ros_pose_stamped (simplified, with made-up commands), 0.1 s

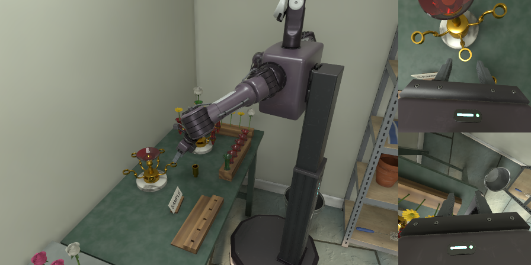R 374 -446 191, 0 0 -100, -78 -62 0, 44. L 442 298 168, 46 17 -87, 15 -98 -12, 53. Base. Camera -299 1187 984, 49 -71 -51, -83 -56 -3
right_pose: {position: {x: 0.3737, y: -0.4461, z: 0.1909}, orientation: {x: 0.901, y: -0.434, z: -0.001, w: 0.000}}
right_gripper: {position: 0.0442}
left_pose: {position: {x: 0.4424, y: 0.2983, z: 0.1677}, orientation: {x: -0.966, y: -0.059, z: -0.240, w: 0.076}}
left_gripper: {position: 0.0525}
base: {forward: 0.0000, left: 0.0000, turn_left: 0.000}

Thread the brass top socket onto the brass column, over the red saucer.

right_pose: {position: {x: 0.3733, y: -0.4461, z: 0.1909}, orientation: {x: 0.901, y: -0.434, z: -0.001, w: 0.000}}
left_pose: {position: {x: 0.4341, y: 0.2884, z: 0.1606}, orientation: {x: -0.957, y: -0.192, z: -0.214, w: 0.038}}
base: {forward: -0.0001, left: 0.0000, turn_left: 0.000}
